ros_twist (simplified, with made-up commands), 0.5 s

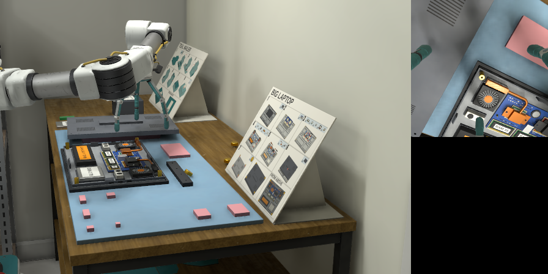R 562 -62 88, 0 0 -100, -6 -100 0, 166, tips 0 -90 200, 78 45 200, -77 45 200. Base. Camera 228 -1887 553, 28 92 -27, 96 -29 1

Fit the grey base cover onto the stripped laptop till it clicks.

twist: {linear: {x: -0.012, y: 0.045, z: 0.012}, angular: {x: 0.00, y: 0.00, z: 0.00}}
gripper: {position: 0.125}
thumb: {thumb_x: 0.000, thumb_y: 0.037, thumb_z: 0.000}
index: {index_x: -0.031, index_y: -0.018, index_z: 0.000}
middle: {middle_x: 0.032, middle_y: -0.019, middle_z: 0.000}
cmd_vel: {linear: {x: 0.000, y: -0.001}, angular: {z: 0.000}}
